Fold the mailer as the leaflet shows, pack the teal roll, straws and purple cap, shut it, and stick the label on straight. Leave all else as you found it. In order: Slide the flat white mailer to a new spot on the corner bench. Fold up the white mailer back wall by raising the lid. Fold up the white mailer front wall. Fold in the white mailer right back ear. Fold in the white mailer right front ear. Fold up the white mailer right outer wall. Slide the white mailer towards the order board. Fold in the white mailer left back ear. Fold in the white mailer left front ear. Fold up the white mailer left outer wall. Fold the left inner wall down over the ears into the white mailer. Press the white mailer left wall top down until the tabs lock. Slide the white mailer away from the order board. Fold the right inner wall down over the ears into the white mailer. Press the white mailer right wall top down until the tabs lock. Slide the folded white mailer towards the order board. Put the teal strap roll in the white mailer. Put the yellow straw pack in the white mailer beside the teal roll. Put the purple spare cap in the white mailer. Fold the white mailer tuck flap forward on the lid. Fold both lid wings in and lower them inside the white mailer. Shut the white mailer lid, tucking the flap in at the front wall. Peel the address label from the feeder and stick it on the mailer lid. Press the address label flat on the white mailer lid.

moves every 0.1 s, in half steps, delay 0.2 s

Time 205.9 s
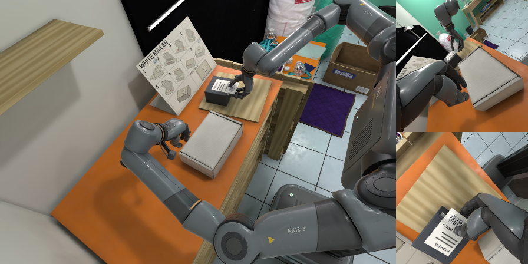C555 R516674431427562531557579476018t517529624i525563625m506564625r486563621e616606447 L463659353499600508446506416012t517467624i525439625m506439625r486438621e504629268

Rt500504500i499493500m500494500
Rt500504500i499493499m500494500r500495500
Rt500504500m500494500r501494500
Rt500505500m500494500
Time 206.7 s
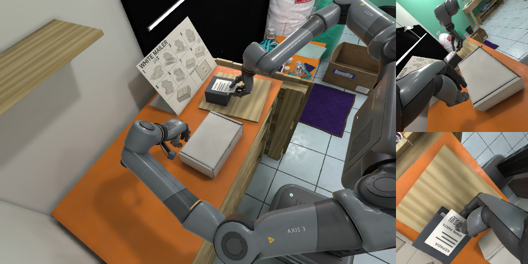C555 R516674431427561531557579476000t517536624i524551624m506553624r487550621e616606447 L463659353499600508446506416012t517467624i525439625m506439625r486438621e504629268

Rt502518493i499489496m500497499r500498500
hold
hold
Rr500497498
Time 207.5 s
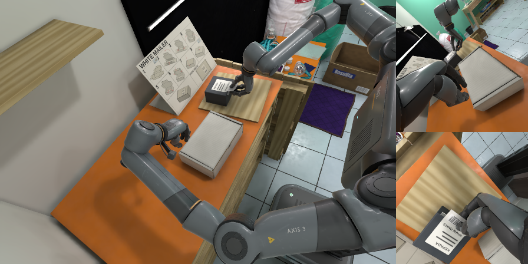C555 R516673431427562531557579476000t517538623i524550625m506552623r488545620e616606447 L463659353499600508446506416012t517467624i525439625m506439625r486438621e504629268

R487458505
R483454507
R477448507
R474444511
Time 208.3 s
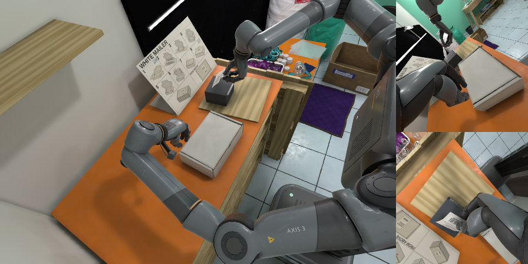C555 R508651432428562531557579476000t517538623i524549624m506552624r488545620e611599445 L463659353499600508446506416012t517467624i525439625m506439625r486438621e504629268

R485472407500508500500t502511496m500496498
R486494398500508500500
R485508396500508500500
R483514397500506500500
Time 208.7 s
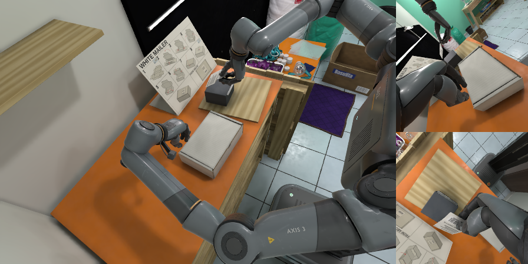C555 R504645414429562535555579473000t517538623i524550624m506552624r487546620e600597442 L463659352499600508446506416012t517467624i525439625m506439625r486438621e504630268

R483516397500506500500
R485518396498508501500e431504459
R486522398498508501500
R487526399501506502500
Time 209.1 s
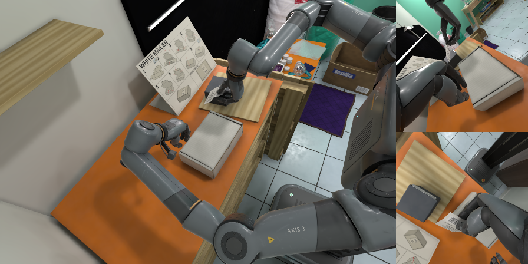C555 R500648392432562539554579470000t517538623i524550624m506552624r487546620e585599435 L463659353499600508446506416012t517467624i525439625m506439625r486438621e504629268

R486532402500506500500
R486536402500506500500
R489530425500504500500t503511496i499492497m500495497
R496514465498502501500t503513495i499491496
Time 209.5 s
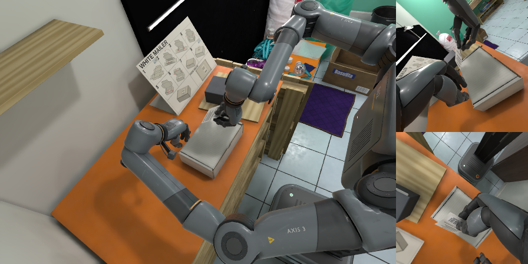C555 R497655370434562542552579467000t517538623i524550624m506552624r487546620e570602422 L463659353499600508446506416012t517467624i525439625m506439625r486438621e504629268

Rt503515494i499489495m500494497
R503500503 L502498504498500501500
Rt502511497i499493497m500496498r500501500
L499500498
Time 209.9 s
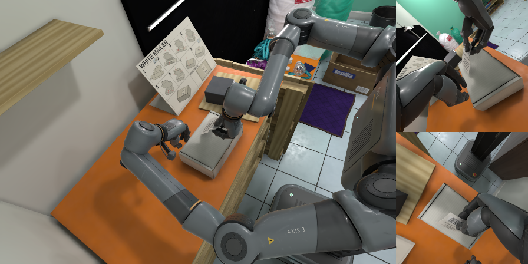C555 R497657366434562543552579466000t517538623i524549624m506551623r487546620e568603419 L463659353499600507446506416012t517467624i525439625m506439625r486438621e504629268

R494502502497504503500 L508506508t500505500i500495500m500495500r500496500
R485506506488510507500 L522512528t500506500i501494500m500494500r499494500
R484514509484510509500 L533518545500502500500
R489520509488508507500 L535520548
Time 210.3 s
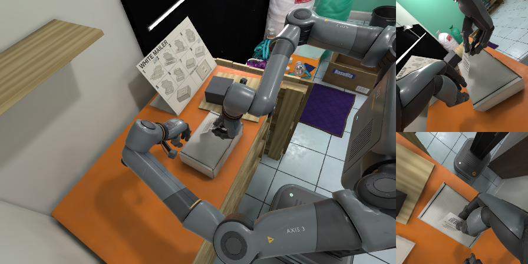C555 R495658366434562543548579461000t517538623i524549624m506551623r487547620e569604420 L465661355499600507446505416019t517471624i525435625m506435625r486435621e504630269

R499522503493504505500 L537520548
R507522495 L535520544
R513524490 L535520544500502500500
R513524490 L534520545
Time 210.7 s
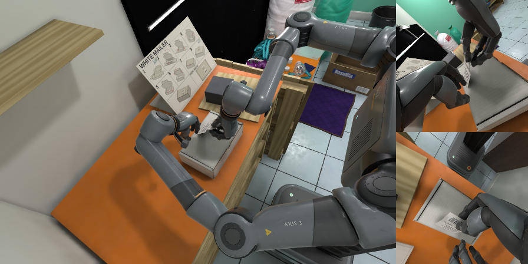C555 R494662367433562541544578455000t517538623i524549624m506551623r487547620e570608422 L473665365499600507446505416024t517473624i525433625m506433625r486432621e505633273

R512524493 L534520546e504516526
R512526493e500506500 L536520546e505518528
R510520494 L528514536
L513506516
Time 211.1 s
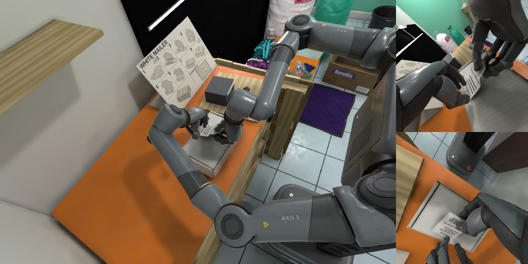C555 R497668365433562541544578455000t517538623i524549624m506551623r487547620e570610422 L481669375499600507445505417024t517473624i525433625m506433625r486432621e506636279

hold
L499500498500500500500
hold
L499506498
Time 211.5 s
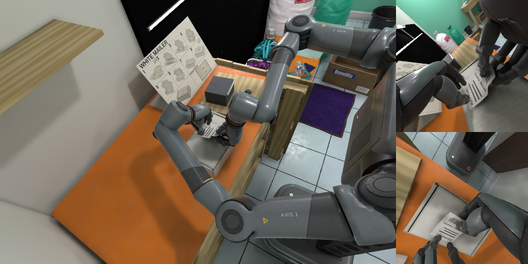C555 R497669364433562541544578455000t517538623i524549624m506551623r487547620e570610422 L482670377498600507445505417024t517473624i525433625m506433625r486432621e506636280

R501500502500498500500 L498516496
R502500499500496500500 L498524494
L499522498
R500500500 L500520500
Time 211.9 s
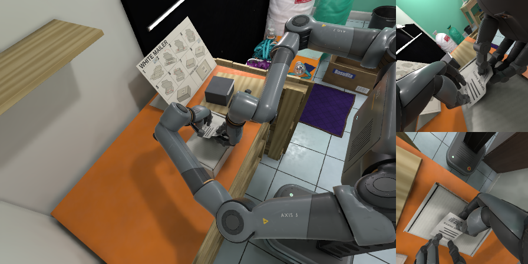C555 R497669365432562540545578456000t517538623i524549624m506551623r487547620e570610422 L482673376498600507445505417024t517473624i525433625m506433625r486432621e507637279

L500518500
L500520500
Rt503511496i499492497m500495497 Lt500501500
Rt503513495i499491496m500494496
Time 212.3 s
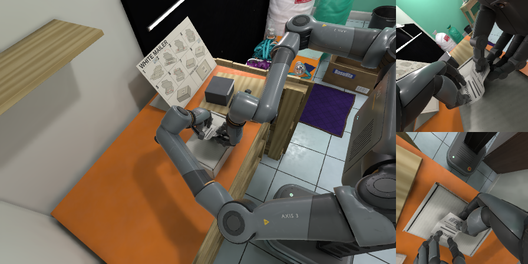C555 R498669364432562540545578456000t517538623i524550624m506551623r487547620e570610422 L482675376498600507445505416023t517473623i525433625m506433625r486432621e507638279

Rt503515494i499490495
Rt503516494i499489495
Rt501508498i500495498m500497499
Rt500499500i500500501m500500501 Lt500501501
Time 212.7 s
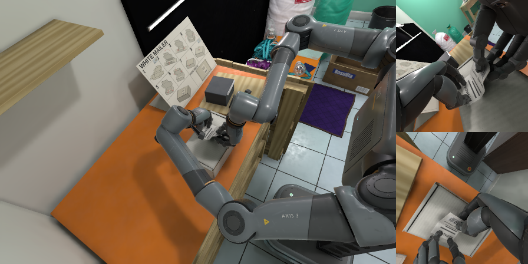C555 R497669364432562540545578456000t517538623i524549624m506551623r487547620e570610422 L482675376498600507445504416023t517473623i525433625m506433625r486432621e507638280

Rt500499500i500501500m500501500r500501500
Rt500498500i500502500m500501499r500502500 Lt500502501
Rt500498500i500502500m500502499r500503500
Rt500497500i500503500m500502500r500504500
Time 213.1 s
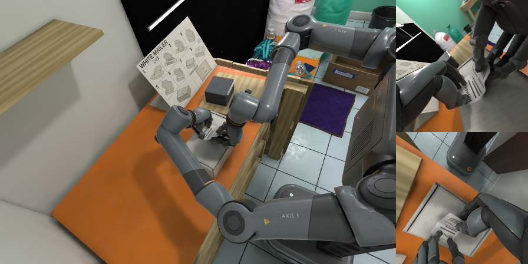C555 R498669364432562540545578456000t517537623i524551625m506553623r487548620e570610422 L482675376498600507445504416024t517473623i525433625m506433625r486432621e507638280

Rt500492500i501514500m500510500r499511501
Ri502518500m500512501r499510500
Rt500496500i501515498m500511500r499510501
Ri501509498m500506500r499507501
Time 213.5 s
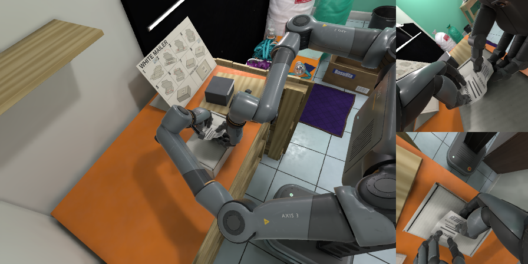C555 R497669365432561540545578456017t517530623i525563625m506564624r486558620e570610422 L482675377498600507445504416024t517473624i525433625m506433625r486432621e507638280

Ri500499500
Ri500495501m500501500r500503500
Rm500499500
Ri500496501m500498500
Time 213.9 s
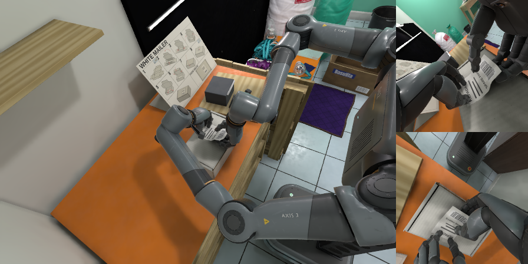C555 R498669365432561540545578456024t517529623i526569624m506570625r486565621e570610422 L482675377498600507445504416024t517473624i525433625m506433625r486432621e507638280

Ri500498500m500496500
Ri500498500
R503500497
R513498490m500499500 L497518499
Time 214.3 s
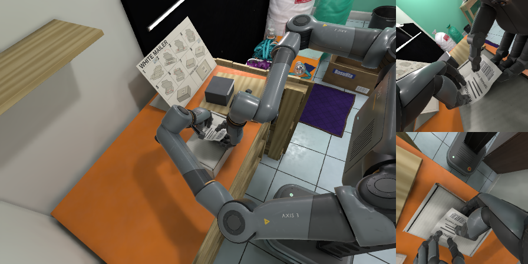C555 R498669364432562540545578456020t517529623i525565625m506566625r486565621e570610422 L482675377498600507445504416024t517473624i525433625m506433625r486432621e507638280

R525496483m500499500
R537494478502498499500 L499516498
R543496478505498496500i500501500 Lt499504501
R545500479510496494500 L497514499
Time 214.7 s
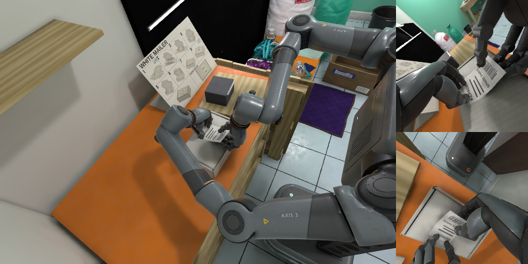C555 R503668361432561540545578457019t517529623i525564625m506565625r486565621e571610423 L482675377498600507445504416022t517472623i525433625m506433625r486432621e507638280

R548504476512494493500 Lt500505501
R550504475512494493500 Lt500505501
R538502482508496494500
R516500491
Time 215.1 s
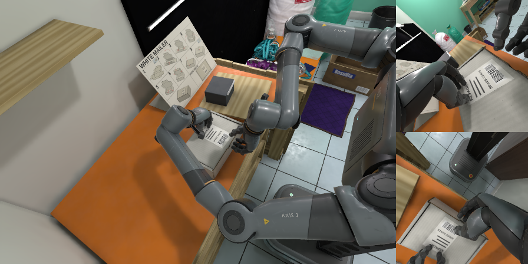C555 R514668356433561542550579465020t517529623i525565625m506565625r486565621e569609420 L482675377498600507445505417022t517472623i525433625m506433625r486432621e507638280

R502502499 Lt500506501
hold
Lt500506501
Lt500506501
hold
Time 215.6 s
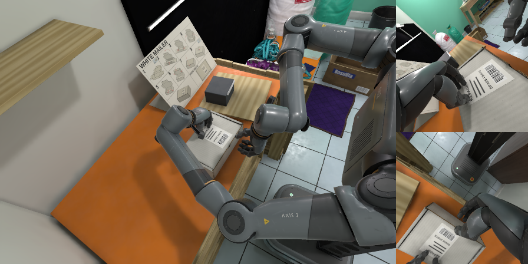C555 R516668355434561543551579466020t517529623i525565625m506565625r486565621e568608420 L482675377498600507445505417023t517473623i525433625m506433625r486432621e507638280

R496502500 Lt500507501
hold
R496502500
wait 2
R486518508
R475532517
R471536518 Lt500507501
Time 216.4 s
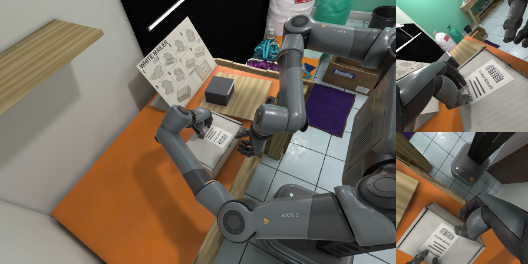C555 R516668355433561543551579466020t517529623i525565625m506565625r486565621e568609420 L482675377498600507445505417023t517473623i525433625m506433625r486432621e507638280

R474534515
R482530509
R492524506 Lt499507501
R494522502
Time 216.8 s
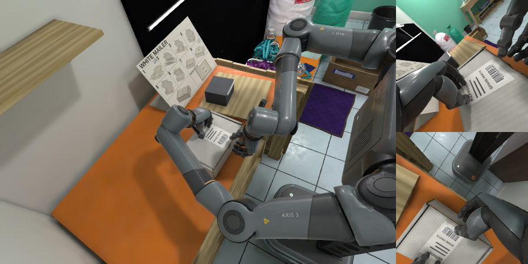C555 R510676358434561543551579466020t517529623i525565625m506565625r486565621e568612419 L482675377498600507445505417024t517473623i525433625m506433625r486432621e507638280

R494520502 L497512497
R496512502 L493512499500498500500t499508502
L489512500500496500500
L486512502
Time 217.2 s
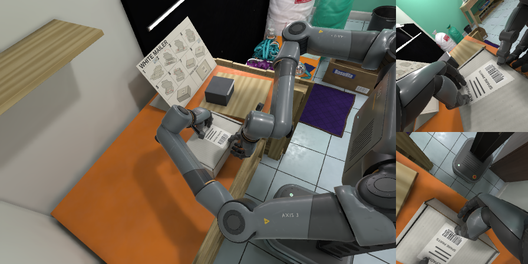C555 R510680359434561543551579466020t517529623i525565625m506565625r486565621e568614419 L482675377498600507445505416024t517473623i525433625m506433625r486432621e507638280

L486512502499498498500
L487512501499498498500
Lt497506500
hold
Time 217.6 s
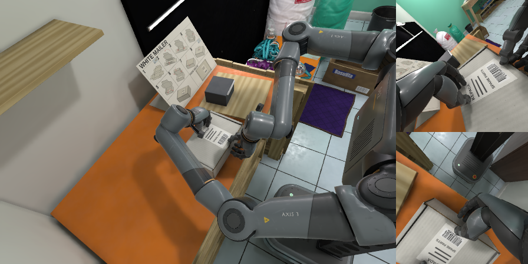C555 R510680359433561543551579466021t517528624i525565625m506565625r486565621e568614419 L481675377498600506447504415026t518475625i525433625m506433625r486432621e507637281

Lt497504500
L497512499t497502500
hold
R498502501 Lt498500500
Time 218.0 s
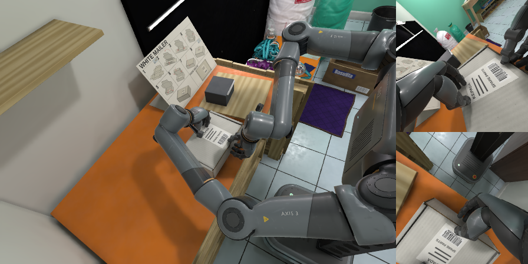C555 R510680359434561543551579466021t517528624i525565625m506565625r486565621e568614419 L480675377498600506447504415028t517478624i525433625m506433625r486432621e507637281

Lt499499500
Lt499498500
R500502500t500502500
R510502494 L502504499t500497499
R519502488 L506496498502502499500t500497499
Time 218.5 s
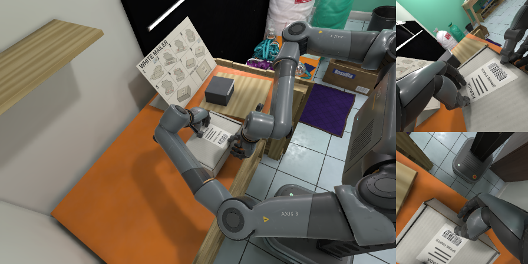C555 R510680359433561543551579466021t517528624i525565625m506565625r486565621e568614419 L480675377498600506447504415028t515477624i525433625m506433625r486432621e507637281

R519508488 L511498495502504499500t501496499
R511514491 L517500493t501498500
R503520497t501505499 L515508494500502500500
R499524503t501508498 L508514494
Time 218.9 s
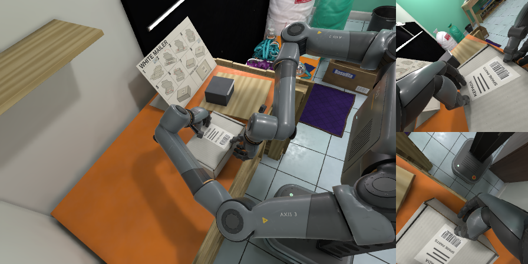C555 R513681357433561543551579466024t516525624i525565625m506565625r486565621e568615419 L482674377498600507446505416024t516474623i525433625m506433625r486432621e507638279

R495520504t500511498 L515514489t503500501
R495516504t501515498 L524512484t506500501
Rt501517497 L530512479t510499501
Rt501519497 L535512475t512498501
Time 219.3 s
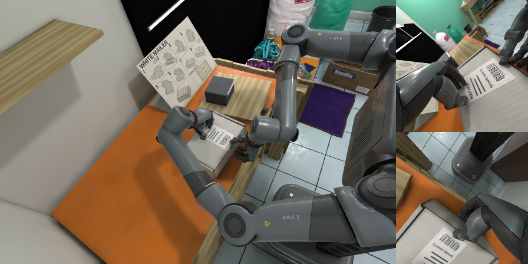C555 R513682357433560543550580467029t516519624i525565625m506565625r486565621e568616419 L485675375497600507445505416025t508474623i525433625m506433625r486432621e507639276

Rt501519497 L539512475t518495501
Rt501518497 L539512475t522492500i500499500
Rt500517497 L542512476t526488500i500498500
L543512478t527483499
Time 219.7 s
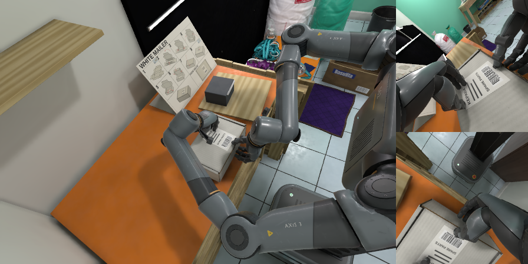C555 R514681355432559543549581467023t517526623i525565625m506565625r486565621e568615419 L489675371496600508445505417033t501484623i525435624m506433625r486432621e508640270

Rt500509499i500499500m500499500r500499500 L527514480498498496500t511491498
Rt501508498i500496499m500498499r501494500 L521512483t505496499
Rt501506499 L521510483t502500500
L521508483t500503501
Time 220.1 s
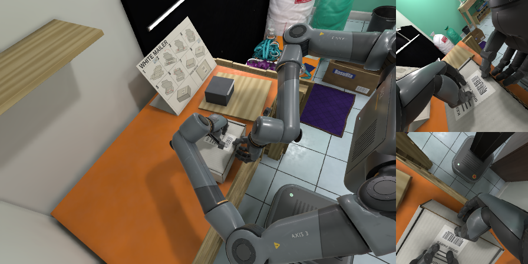C555 R514681356432559543549581467022t517526623i525564625m506565625r486565621e568615419 L498675366497600507445504417018t528467622i525433625m506433625r486432621e510642263

L513508490t497504502
Lt496506502
Lt495507502
Lt495508502
